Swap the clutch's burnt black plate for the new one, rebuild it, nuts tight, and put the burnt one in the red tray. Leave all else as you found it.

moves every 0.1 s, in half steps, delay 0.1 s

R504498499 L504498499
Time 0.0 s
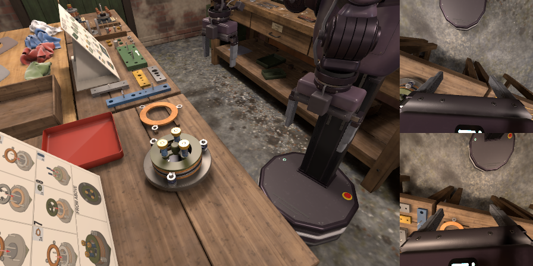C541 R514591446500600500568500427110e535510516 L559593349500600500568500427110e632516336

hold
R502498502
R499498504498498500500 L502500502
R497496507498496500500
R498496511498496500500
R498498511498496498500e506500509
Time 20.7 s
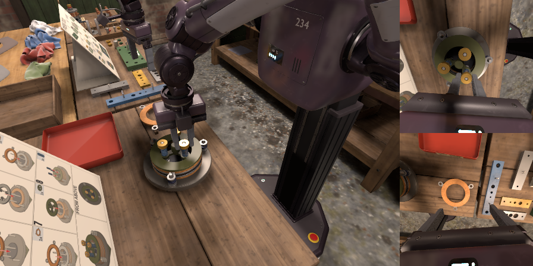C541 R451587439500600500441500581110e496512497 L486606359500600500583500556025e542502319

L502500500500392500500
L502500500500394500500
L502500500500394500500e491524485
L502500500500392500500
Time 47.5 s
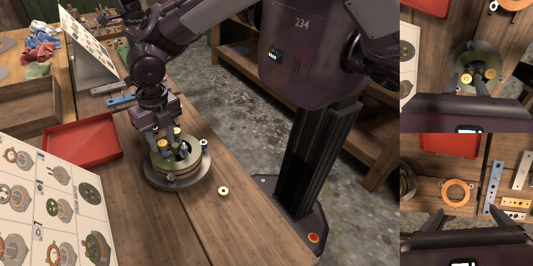C541 R450587439500600500441500581110e496512497 L472607361500600500580500560028e536501331

hold
hold
hold
hold
L504498497500452502500
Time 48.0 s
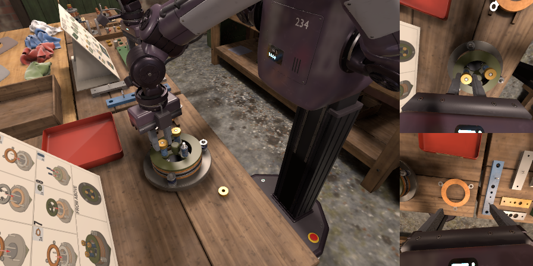C541 R450587439500600500441500581110e496512497 L472607361500600500577500564025e536501331

L504498497500406502500
L504498497500394500500
L504498499500392500500e487526484
L504498499500392500500
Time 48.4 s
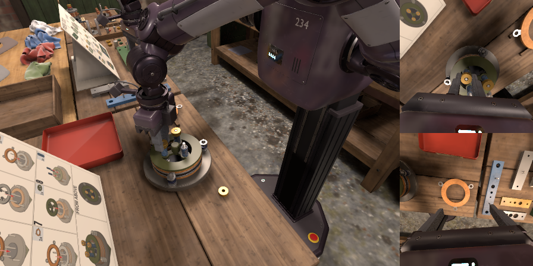C541 R450587439500600500441500581110e496512497 L472607361499600500516500599024e534506326

L504498499500394500500
L504498499502392500500
L504498499502392500500
L504498499500394500500e490524490
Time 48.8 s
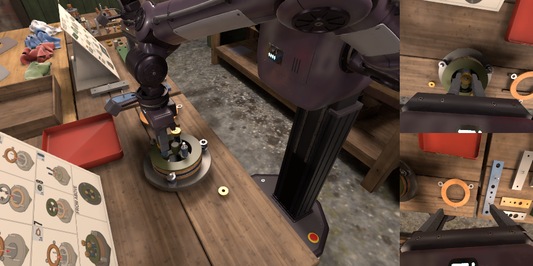C541 R450587439500600500441500581110e496512497 L472607361500600500437500578024e532513321

L502498500500394500500
L502498500502392500500e491522494
L502498500500392500500e496510499
L502498500500394500500e497502505
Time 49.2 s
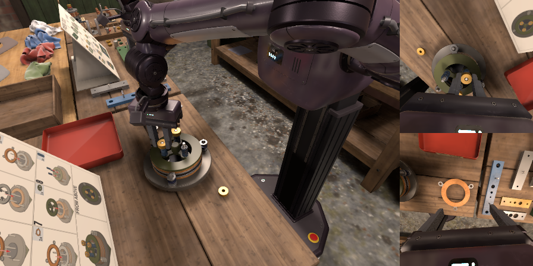C541 R451587439500600500441500581110e496512497 L472607361500600500400500496024e531516319

L502498500500392500500e498502502
L502498500500392500500e499500504
L502498500500394500500e498502502
L502498500500394500500e498500502
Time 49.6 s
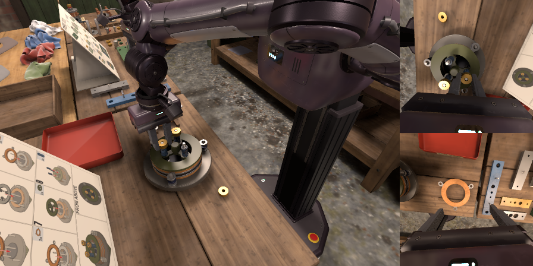C541 R451587439500600500441500581110e496512497 L472607361500600500428500431024e531516319

L502498500500392500500e499498504
L502498500500392500500e498504500
L502498500500402500515
L502498500500442500510
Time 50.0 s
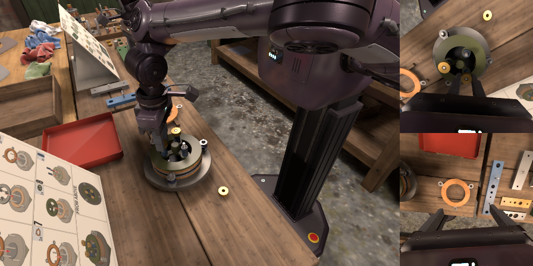C541 R451587439500600500441500581110e496512497 L472607361500600500500500400024e531518319

L502498500500494502500
L502498500500548502500e502486510
L502498500500588500500
L504498499500606500500
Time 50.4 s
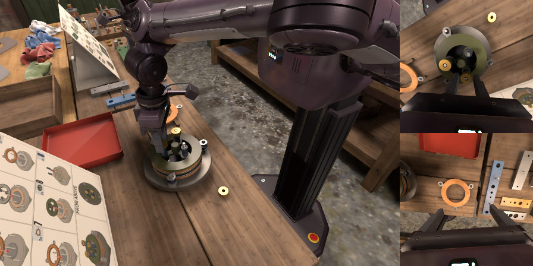C541 R450587439500600500441500581110e496512497 L472606361500600500471500404034e531515320

L504498499500608500500e506474519
L504498497500606500500
L504498499500606500500
L504498499500606500500e507474523
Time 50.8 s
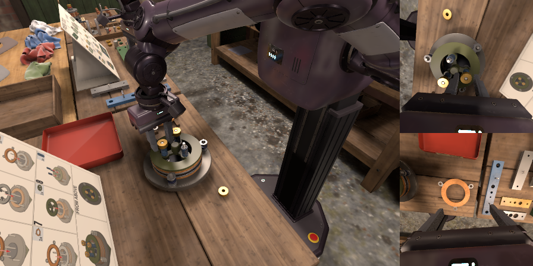C541 R451587439500600500441500581110e496512497 L472606361500600500410500457034e533510323

L504498497500606502500
L504498499500606502500
L504500499500606500500e506476531
L502498498500608500500
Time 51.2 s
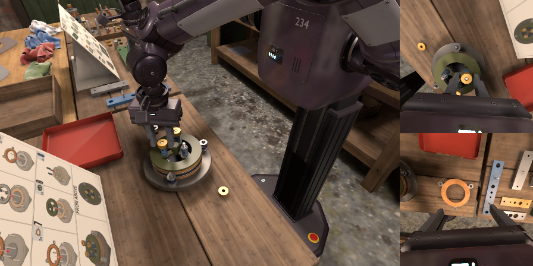C541 R451587439500600500441500581110e496512497 L472607361500600500407500537034e535503328

L502498500500606500500e504490520
L504498499500606500500e499500506
L504500497500606500500e497500505
L502498498500608502500e496502501
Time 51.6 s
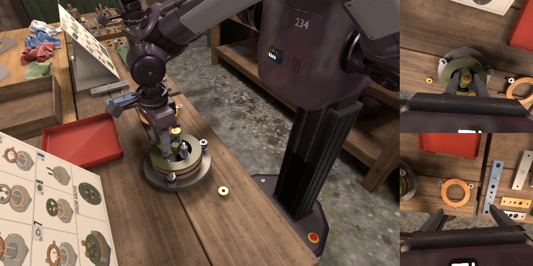C541 R450587439500600500441500581110e496512497 L472606361500600500464500593034e536501331

L502498502500608502500e496506501
L504500501500606500500e496506501
L504500499500606500500e496504503
L504498499500606500500e497502505
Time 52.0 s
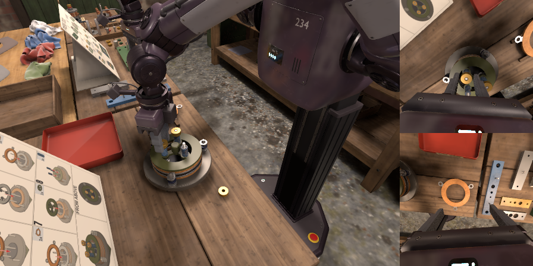C541 R451587439500600500441500581110e496512497 L472607361500600500545500590034e536501331

L504498499500606500500e497500505
L502498500500608500500e496502503
L502498498500608500500e496504503
L502500500500606500500e497502505
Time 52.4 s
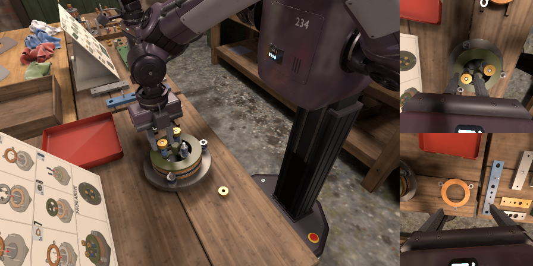C541 R451587439500600500441500581110e496512497 L472606361500600500598500518034e536501331

L502498500500606500500e496502503
L504498499500606500500e496504503
L504498499500606500500
L504498497500606500500
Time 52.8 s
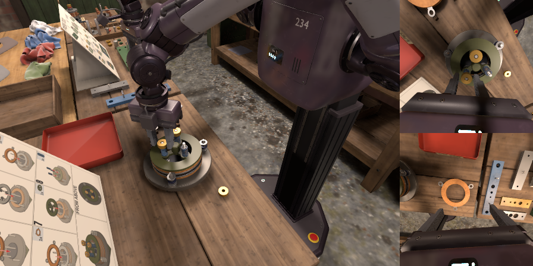C541 R450587439500600500441500581110e496512497 L472607361500600500586500448034e537500333

L502498498500600500466
L502500500500558500500
L504500499500506500500
L504498499500452500500
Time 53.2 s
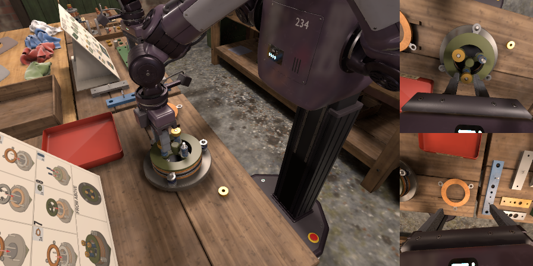C541 R451587439500600500441500581110e496512497 L472607361500600500556500417034e538498336

L502498498500410500500
L502498498500396502500
L502498498500394502500
L502498498500392500500
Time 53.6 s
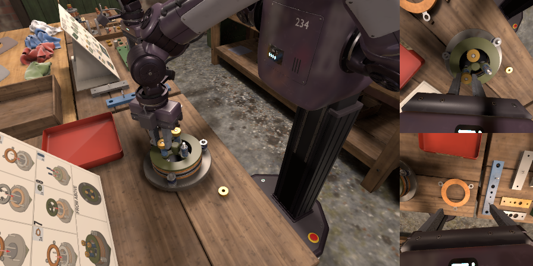C541 R450587439500600500441500581110e496512497 L472606361500600500599500487024e536502330

L502498498500392500500
L502498498500394502500
L504498497500394502500
L504498497500392500500
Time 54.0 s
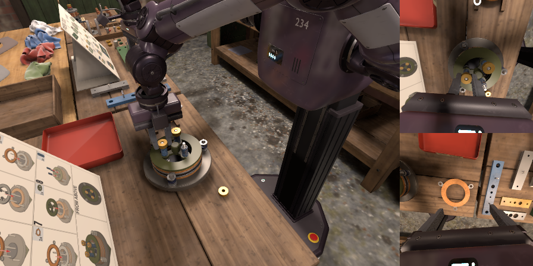C541 R450587439500600500441500581110e496512497 L472606361500600500583500556024e534508324

L504498497500392500500
L504498499500394502500
L504498499500394500500
L504498499500394500500e490524492
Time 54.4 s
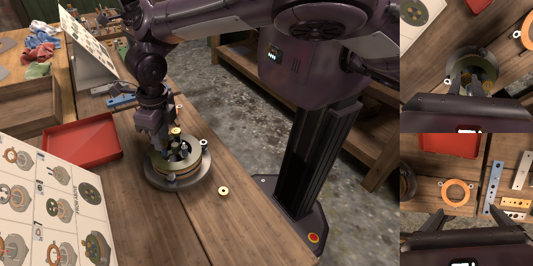C541 R450587439500600500441500581110e496512497 L472606361500600500504500600024e532515320

L504498499500394500500e494508501
L504498499500394500500
L504498499500392500500e496504503
L504498499500392500500e497498507
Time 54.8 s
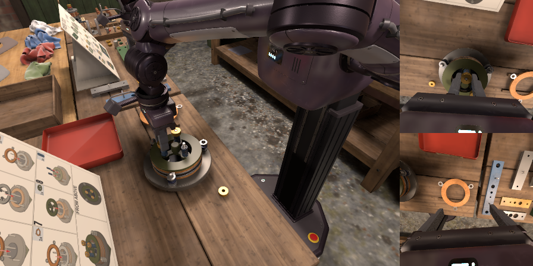C541 R450587439500600500441500581110e496512497 L472606361500600500429500570024e531516319

L504498499500394500500e497500507
L504498499500394500500e497500507
L504498499500392500500e497502505
L504498499500392500500e497500505
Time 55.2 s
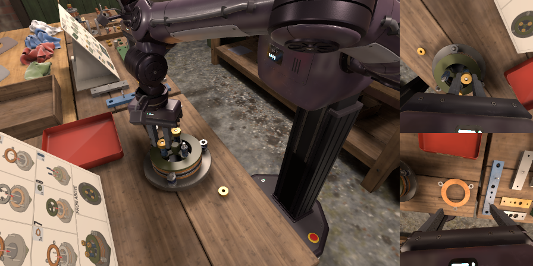C541 R450587439500600500441500581110e496512497 L472606361500600500400500495024e531516319

L502498500500394500500e497502505
L502498500500394500500e497502505
L502498500500392500500e497500505
L502498500500394500500e496502503
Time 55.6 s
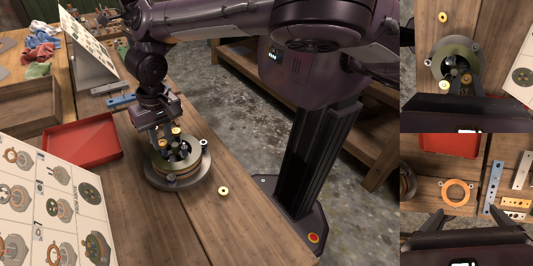C541 R451587439500600500441500581110e496512497 L472606361500600500428500431024e531516319

L502498500500394500500e499500504
L502498500500392500500e498506500
L502498500500400500500
L502498500500438500500
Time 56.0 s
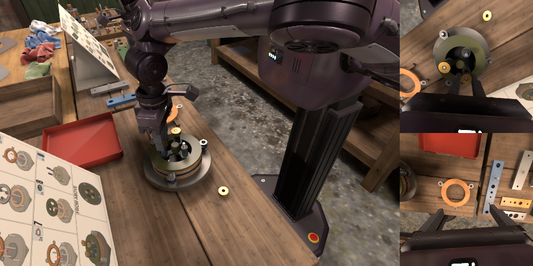C541 R451587439500600500441500581110e496512497 L472606361500600500505500400024e531518318

hold
hold
hold
L502498500500504500515
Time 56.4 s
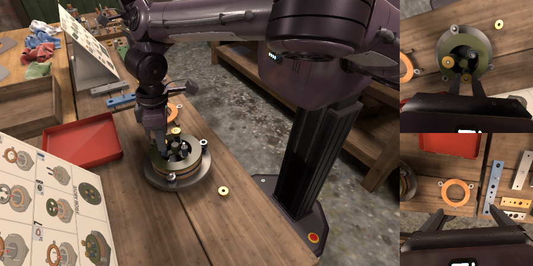C541 R451587439500600500441500581110e496512497 L472606361500600500509500400024e530518318

L502498500500514500510
L502498500500552500500e502486510
L502498500500590500500
L504498499500604500500e505474517
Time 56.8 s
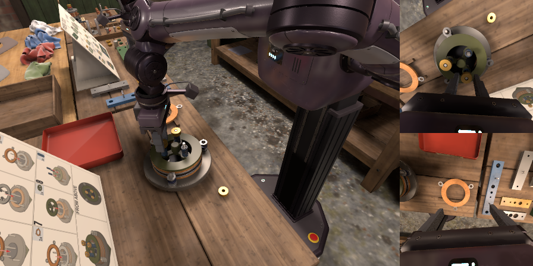C541 R450587439500600500441500581110e496512497 L472606361500600500461500408034e531516320

L504500497500606500500
L504498497500606500500
L504498499500608500500e508474521
L504498499500608502500
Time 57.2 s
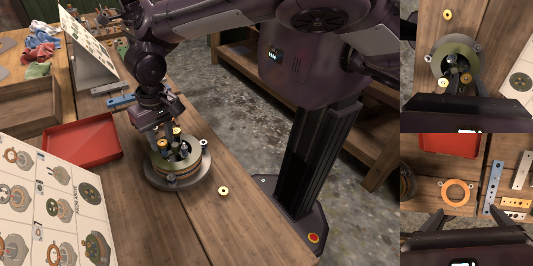C541 R451587439500600500441500581110e496512497 L472606361500600500406500466034e533509323

L504498499500606502500
L504498499500606500500e505476527
L502500500500606500500
L502498500500606500500
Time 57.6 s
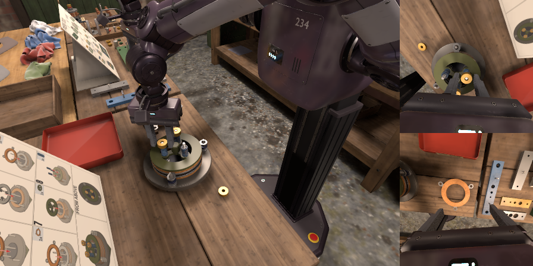C541 R451587439500600500441500581110e496512497 L472606361500600500407500537034e535504328

L504498497500606500500
L504498497500606502500e503490516
L504498499500608502500e499500504
L502500500500608500500e494506501
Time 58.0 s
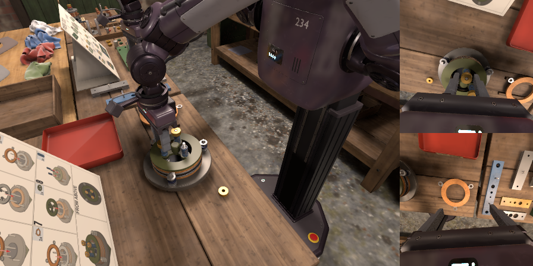C541 R451587439500600500441500581110e496512497 L472606361500600500464500593034e537501331

L502500500500606500500e494506501
L502498500500606500500e496504501
L504498499500608500500e496502503
L504498499500606500500e497502505
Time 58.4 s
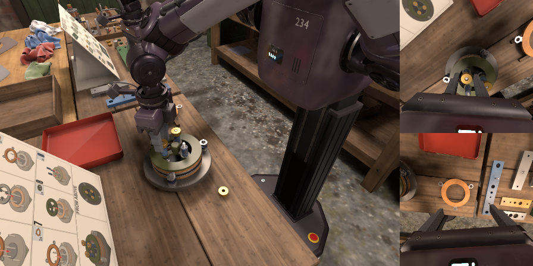C541 R450587439500600500441500581110e496512497 L472606361500600500554500584034e536501331

L504500499500606500500e497504505
L502500500500608500500e496504503
L502498500500606500500e496504501
L502498500500606500500e496502501
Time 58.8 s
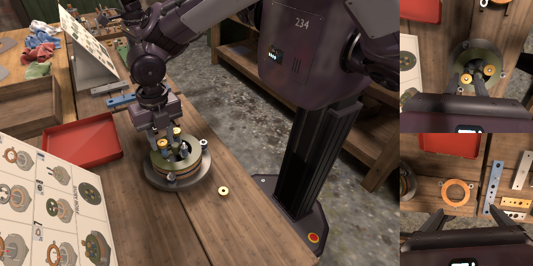C541 R450587439500600500441500581110e496512497 L472606361500600500598500518034e536501331

L504498499500606500500e498502502
L504498499500606500500e498502502
L504498499500608500500
L502498498500608500500
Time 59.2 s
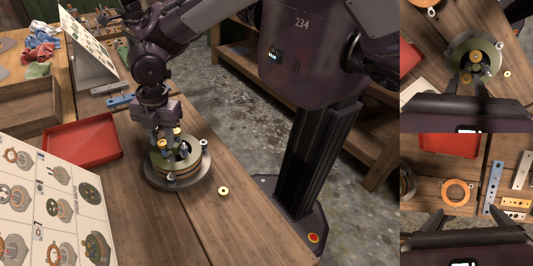C541 R450587439500600500441500581110e496512497 L472606361500600500585500448034e537500332

L502498498500598500466
L504498499500556500500
L504500499500506500500
L502500500500452500500
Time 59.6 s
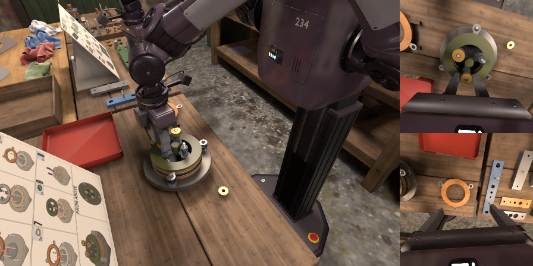C541 R451587439500600500441500581110e496512497 L472606361500600500560500420026e538498336

L502498498500412500500
L502498498500396502500
L502498498500392502500
L504498499502392500500
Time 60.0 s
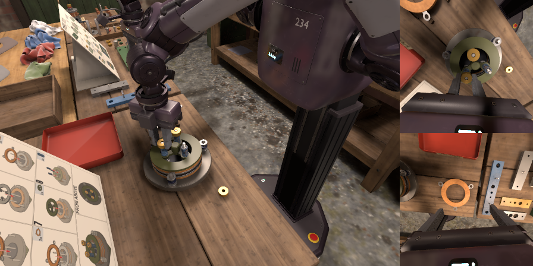C541 R450587439500600500441500581110e496512497 L472606361500600500599500488024e536502330

L502498500502394500500
L502498500500394500500
L502498500500392502500
L502498500500392502500
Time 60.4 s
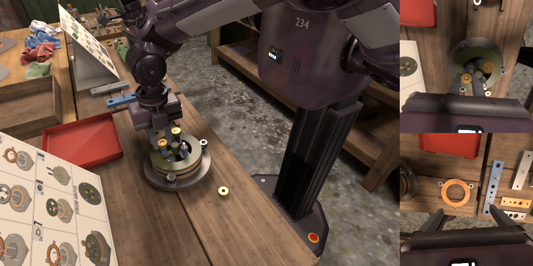C541 R451587439500600500441500581110e496512497 L472606361500600500576500565024e534508324

L502498500500394500500
L502498500500394500500
L502498500500394502500
L502498500500394502500
